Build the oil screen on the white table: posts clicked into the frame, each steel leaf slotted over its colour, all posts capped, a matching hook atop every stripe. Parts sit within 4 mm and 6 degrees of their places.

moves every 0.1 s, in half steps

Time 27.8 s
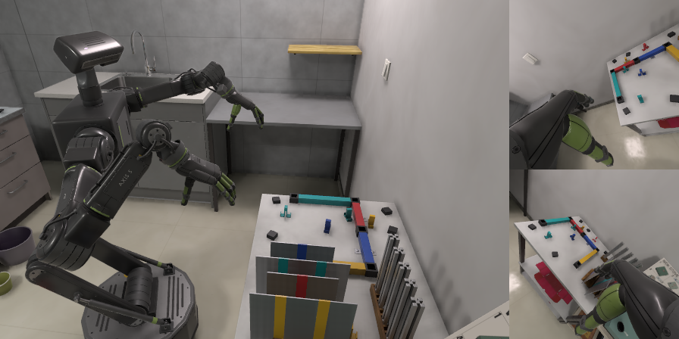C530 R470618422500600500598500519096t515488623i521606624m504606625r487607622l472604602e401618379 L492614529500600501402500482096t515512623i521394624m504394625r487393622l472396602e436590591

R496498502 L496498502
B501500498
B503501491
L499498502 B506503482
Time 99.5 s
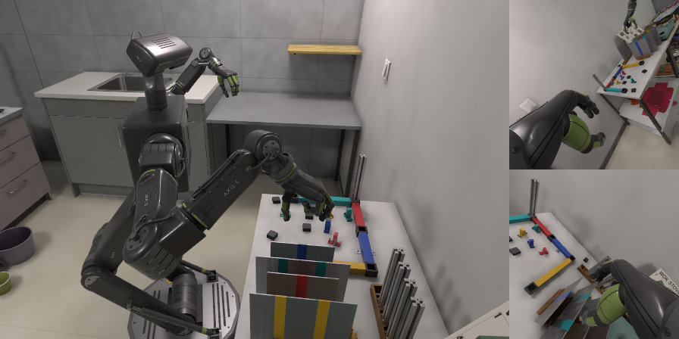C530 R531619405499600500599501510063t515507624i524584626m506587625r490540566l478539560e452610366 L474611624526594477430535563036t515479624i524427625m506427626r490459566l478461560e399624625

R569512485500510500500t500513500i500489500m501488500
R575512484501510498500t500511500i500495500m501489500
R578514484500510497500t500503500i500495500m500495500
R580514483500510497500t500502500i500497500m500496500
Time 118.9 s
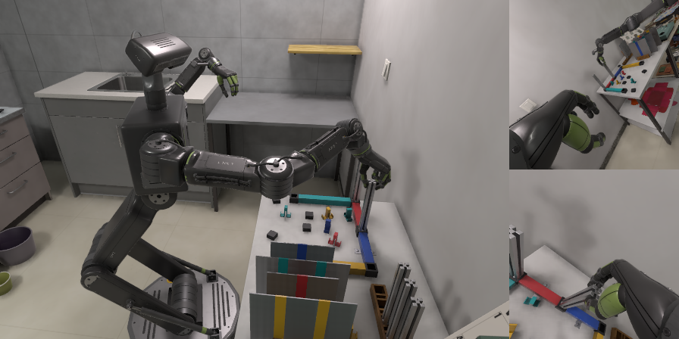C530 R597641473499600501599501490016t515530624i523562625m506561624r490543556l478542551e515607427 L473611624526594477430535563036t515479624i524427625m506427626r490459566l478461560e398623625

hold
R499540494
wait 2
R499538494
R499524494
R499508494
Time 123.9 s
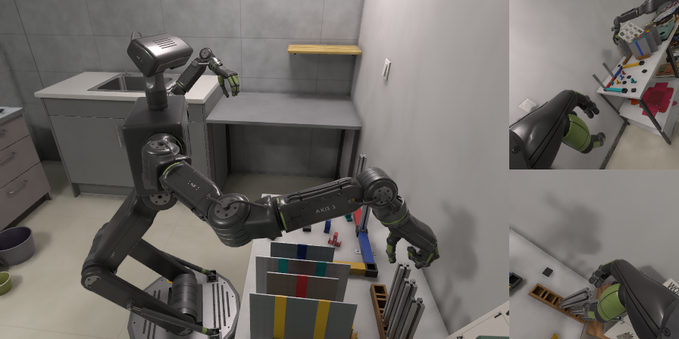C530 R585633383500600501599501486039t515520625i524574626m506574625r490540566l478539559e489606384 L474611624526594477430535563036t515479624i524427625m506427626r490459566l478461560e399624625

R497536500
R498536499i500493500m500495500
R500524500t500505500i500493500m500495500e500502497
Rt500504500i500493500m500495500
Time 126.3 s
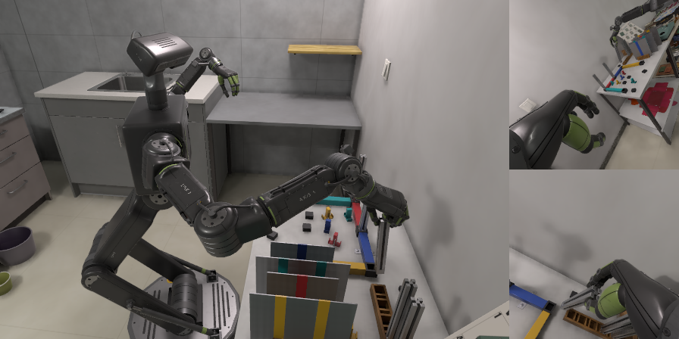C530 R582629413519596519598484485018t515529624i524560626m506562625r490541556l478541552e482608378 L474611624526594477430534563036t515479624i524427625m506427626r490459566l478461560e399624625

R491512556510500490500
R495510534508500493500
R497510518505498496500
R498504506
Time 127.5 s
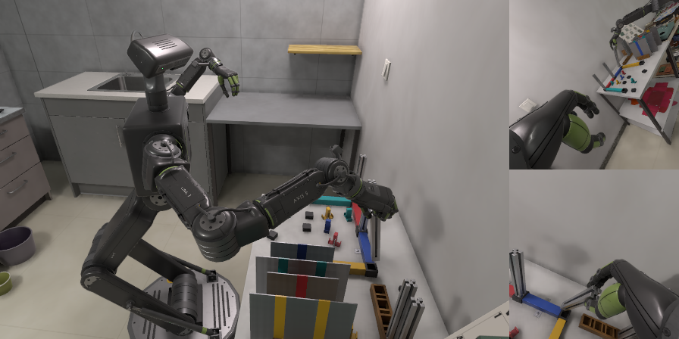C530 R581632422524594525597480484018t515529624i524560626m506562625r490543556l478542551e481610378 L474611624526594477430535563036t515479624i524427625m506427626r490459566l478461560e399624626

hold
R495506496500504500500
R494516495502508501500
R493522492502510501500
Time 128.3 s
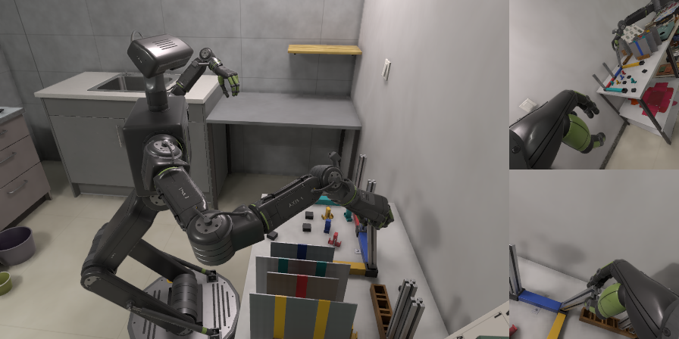C530 R579637420525594524595481477018t515529624i524560626m506562625r490543556l478542551e478611376 L474612624525594477430535563036t515479624i524427625m506427626r490459566l478461560e399624626

R482500487498496499500
R500498500494496505500
R518496513489498512500
R529494522486500515500
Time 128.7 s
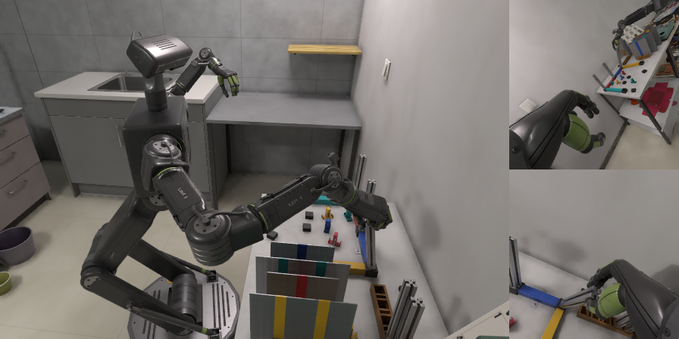C530 R578637419521596520597483480018t515528625i524560626m506562625r490543556l478542551e480611377 L474611624526594477430535563036t515479624i524427625m506427626r490459566l478461560e399624626

R532496524485500516500
R541500531480500523500
R549504537478500526500
R534500528485500516500
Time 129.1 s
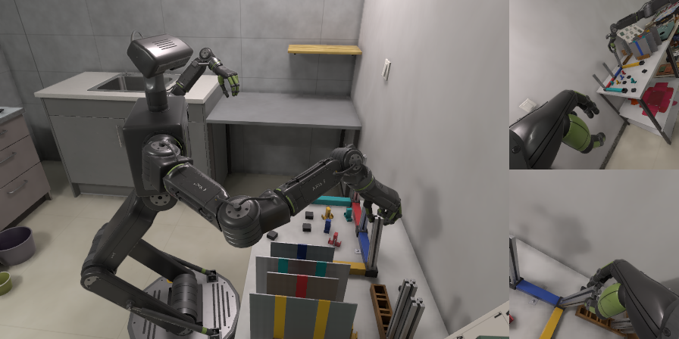C530 R587638425505600507598496482018t515528625i524560626m506562625r490543556l478542551e495610390 L474611624526594477430534563036t515479624i524427625m506427626r490459566l478461560e399624626

R510498510494500505500
R498496496
hold
R500500497500502500500t502522493i498488496m499492497
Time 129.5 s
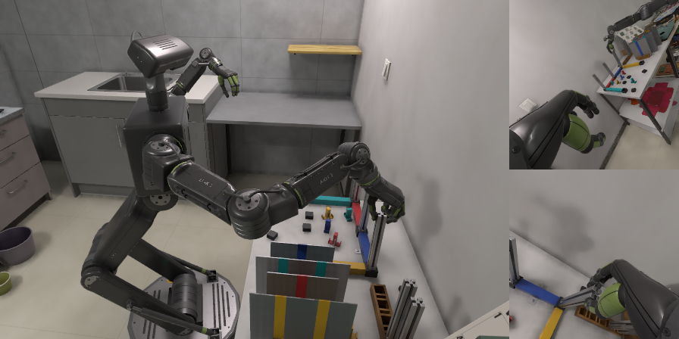C530 R588638427503600504598498482018t515528625i524560626m506562625r490543556l478542551e498609393 L474611624526594477430535563036t515479624i524427625m506427626r490459566l478461560e399624626

R510508507496504505500t503524492i498487496m499491496
R518516516494504511500
R515522514496502509500t503524492
R505526504i498487495
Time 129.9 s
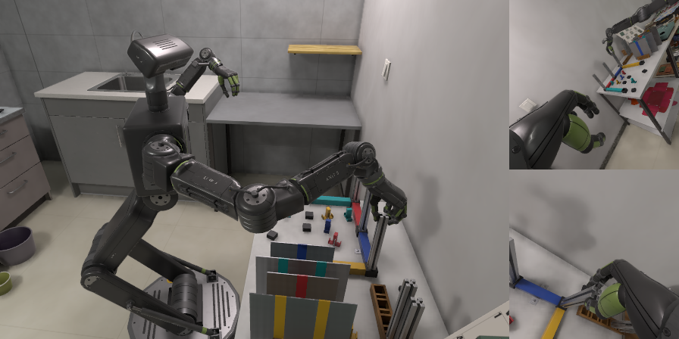C530 R591641429498600501598503480017t515529624i524560626m506562625r490543556l478542551e502609398 L474612624525594477430535563036t515479624i524427625m506427626r490459566l478461560e399624626

R495530496
R495538494499500502500
R498540493
hold
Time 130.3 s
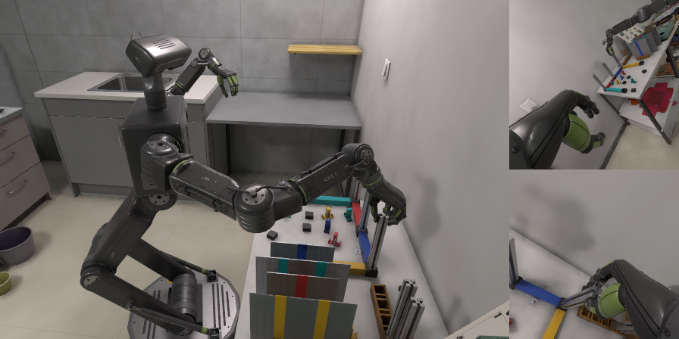C530 R591642429499600501598501479017t514529624i524560626m506562624r490543556l478542551e502610398 L473611624526594477430535563036t515479624i524427625m506427626r490459566l478461560e399624626

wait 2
R499538494
R499540494
hold
R499538494
R498524496
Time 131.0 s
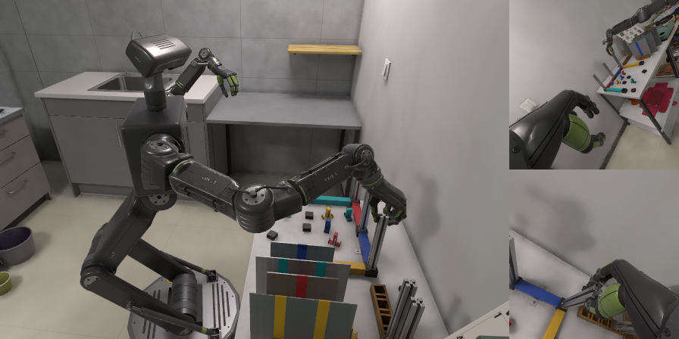C530 R591642429499600501598501479017t514529624i524560625m506562624r490543556l478542551e502610398 L473611624526594477430535563036t515479624i524427625m506427626r490459566l478461560e399624626

R498508496
R498498496e497492498
R498492496e497490498
Re498494499
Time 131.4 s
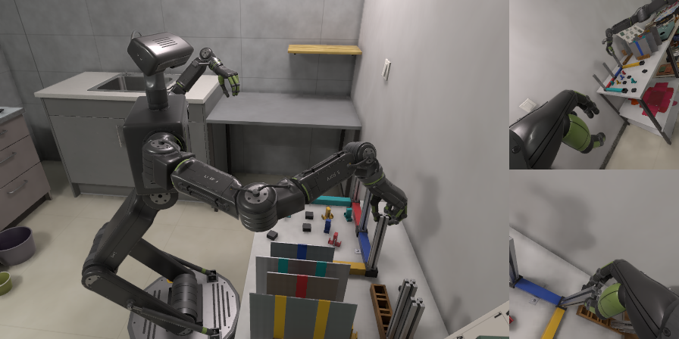C530 R591641429497600501598503480017t515529624i524560626m506562625r490543556l478542551e502608398 L475611624525594477430534563036t515479624i524427625m506427626r490459566l478461560e398623625

R497494498
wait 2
R497496498t502518495i498490497m500492497
R497498498t500506499i499497499m500497499
Rt500499500i500501500m500501500
R498494496t500497500i500503500m500503500
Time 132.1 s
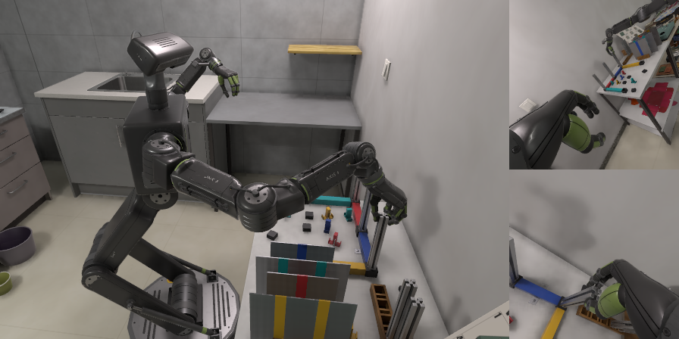C530 R591641429498600501598503479019t515528625i524561626m506563625r490543556l478542551e502608398 L474612624525594477430535563036t515479624i524427625m506427626r490459566l478461560e398623625

R498478496t500495500i500505500m500505500
R498460496t500490499i500514499m500512499r500498504l500498504
R496450495t500493499i499511499m500509500l500499503
R496450485t500497499r500498507l501498506
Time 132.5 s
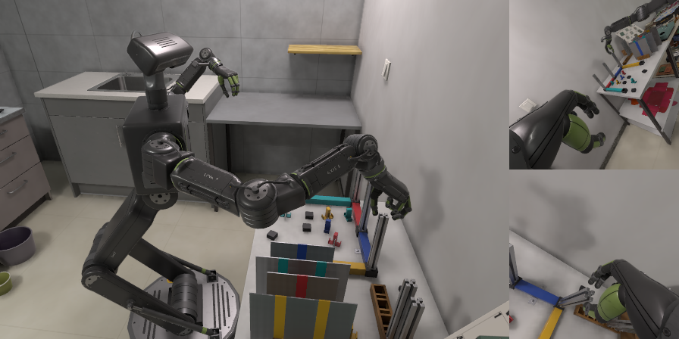C530 R591634428497600501598503479038t515520624i524573625m506573625r490541558l478540553e502606399 L474612624526594477430535563036t515479624i524427625m506427626r490459566l478461560e398623625

R494462458501498498500t501500500i499501500r500500504l500499503
R490476430r500500503l500500503
R487490408500498500500r500500502l500500502
R485498394500496500500t500501500r500500502
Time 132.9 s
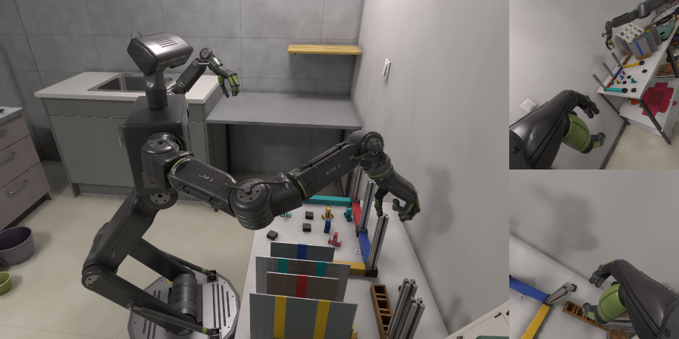C530 R589628415498600501598502481040t515519624i523574625m506574625r490541563l478540557e499604393 L474612624525594477430535563036t515479624i524427625m506427626r490459566l478461560e398623625

R486504389501496498500r500500502e463498457
R485504388500498497500r500500502l501500501
R485502391500498497500
R485502394500496497500r500499501
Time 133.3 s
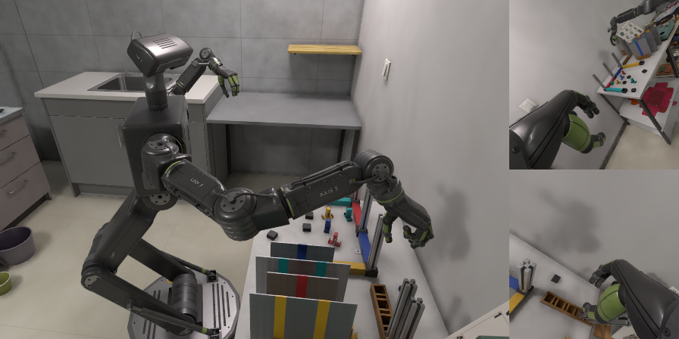C530 R586629392499600501599501483039t515520624i523574625m506574625r490541565l479540559e491604386 L474611624525594477430535563036t515479624i524427625m506427626r490459566l478461560e399624625

R485506398l500499501
R487510408500498500500
R491514433
R494516458
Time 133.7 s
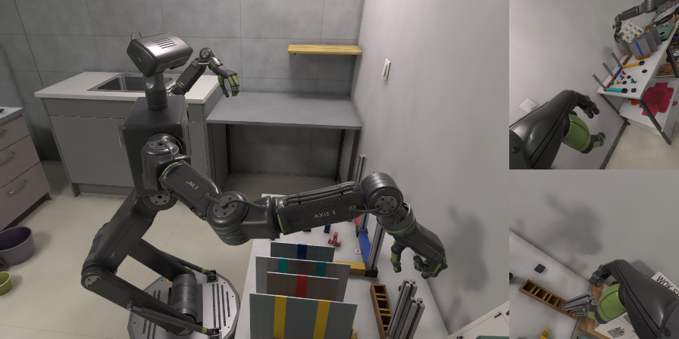C530 R584632373500600502599500485039t515520624i523574625m506574625r490540566l479539559e489604383 L474611624526594477430535563036t515479624i524427625m506427626r490459566l478461560e399624625

R496510479498500499500
hold
hold
hold
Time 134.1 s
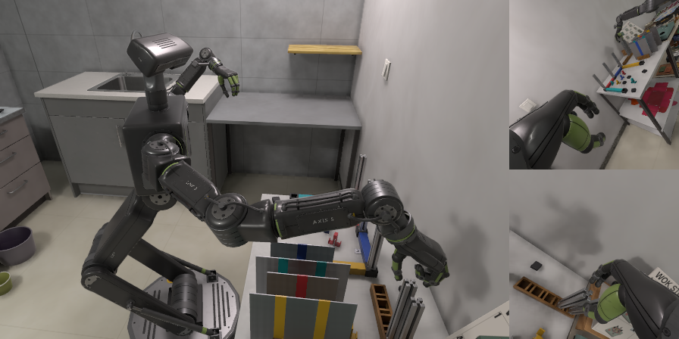C530 R584633370500600501599500485039t515520624i523574625m506574625r490540566l478539560e488605383 L474611624526594477430535563036t515479624i524427625m506427626r490459566l478461560e399624625

R499500502
R499504502t500504500i500495500m500495500
R499520502500498500500
R498534499i500495500
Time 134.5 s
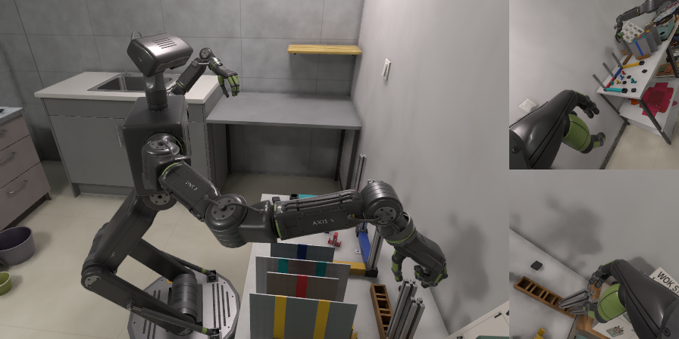C530 R584635371500600501599500486033t515523624i523570625m506571625r490540566l478539560e488606383 L474611624526594477430535563036t515479624i524427625m506427626r490459566l478461560e399624625

R498534499t500503500i500495500m500495500
R498526499t500503500i500495500
R500512500i500495500m501495500
Rt500503500i500495500m501495500
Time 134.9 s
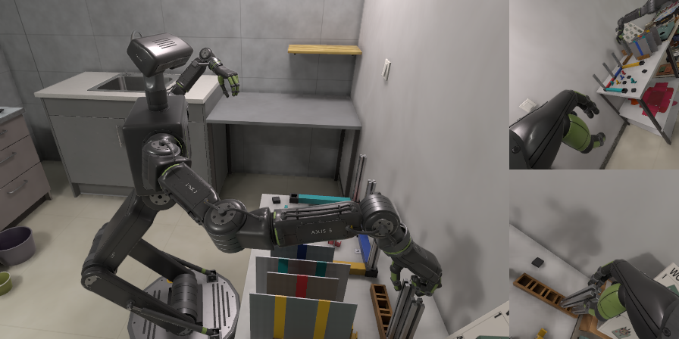C530 R584641370500600501599500486024t515526624i523565625m506566625r490540566l478539560e487608382 L474611624526594477430534563036t515479624i524427625m506427626r490459566l478461560e399624625

R497498500t500503500i500495500m500495500
Rt499504500i500495500m500495500
Rt499500500i500499500m500499500
Rt500507499i500497499m500498499r500500499l500500499
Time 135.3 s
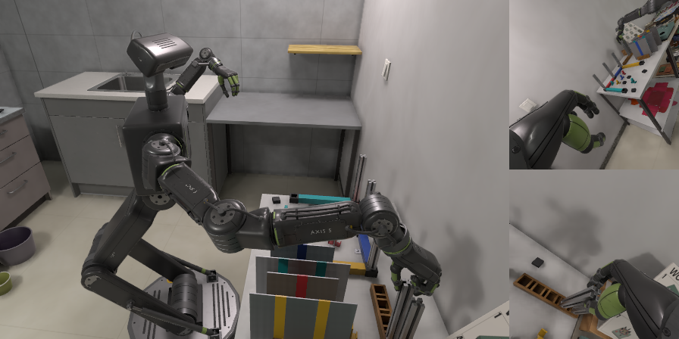C530 R584641371500600501599500486020t515526625i524561626m507562626r490540566l478539560e487608382 L474611624526594477430535563036t515479624i524427625m506427626r490459566l478461560e399624625

Rt502514496i499495497m499495497r500500497l501500497
Rt502518495i499492497m499493497
Rr500500497l501501497
R500496500t501517495i499490497m500492497r500500497l501501497
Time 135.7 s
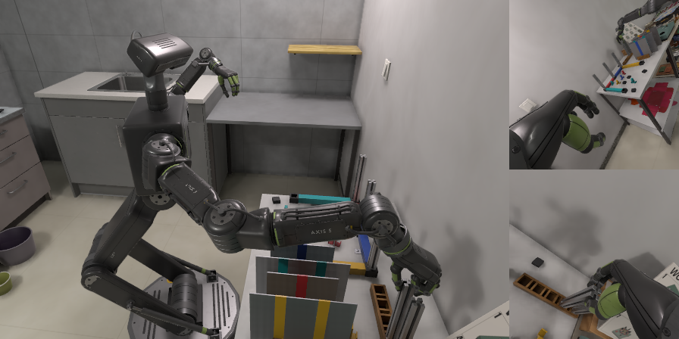C530 R584641371500600501599500486018t515529624i524561625m506561625r490540563l479539557e487608382 L474611624525594477430534563036t515479624i524427625m506427626r490459566l478461560e399624625

R500488500
R500478500r500500497l500500498
R497466500501498498500t502517495r500500497l500500498
R497462500501496498500
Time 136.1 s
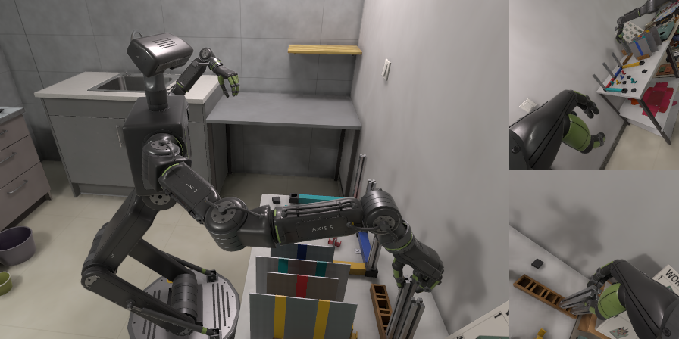C530 R584638371500600501599500487017t515529624i524561625m507561625r490540559l479540554e487607382 L474611624525594477430534563036t515479624i524427625m506427626r490459566l478461560e399624625

R495462504503490500500
R494466508504484501500r500501498l500501499
R488472516507478500500
R483478522508470499500e493490492
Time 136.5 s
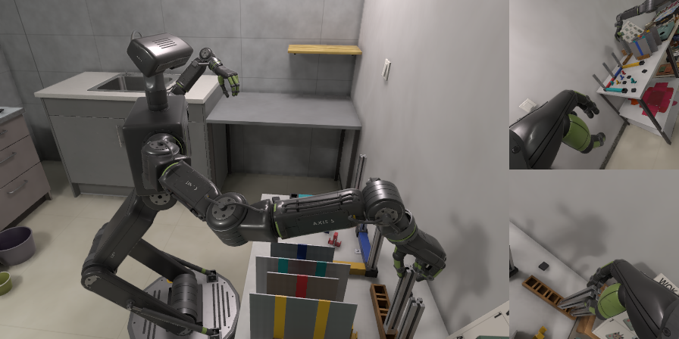C530 R583631373500600505600500498017t515529624i524561625m507561625r490541557l479540552e488605383 L474611624525594477430534563036t515479624i524427625m506427626r490459566l478461560e399624625

R478484526508466499500i498491497r499501499l500501499
R474486531511464498500
R473490535511464498500
R473492539511464498500r500502499
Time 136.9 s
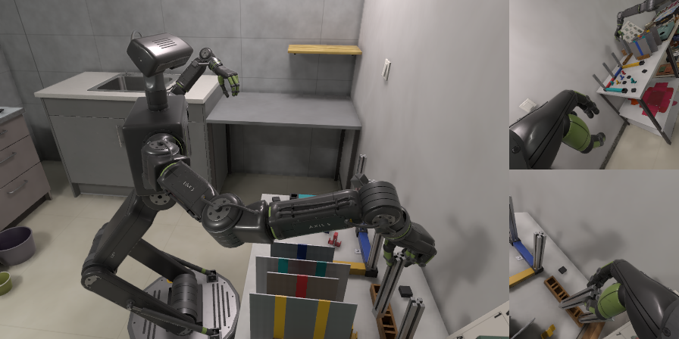C530 R578629379500599511597498524017t515529624i524561625m507561625r490541556l478541551e486604381 L474611624525594477430534563036t515479624i524427625m506427626r490459566l478461560e399624625

R472496544511462498500
R471496548511462498500
R471496555510464500500
R468498561510464500500
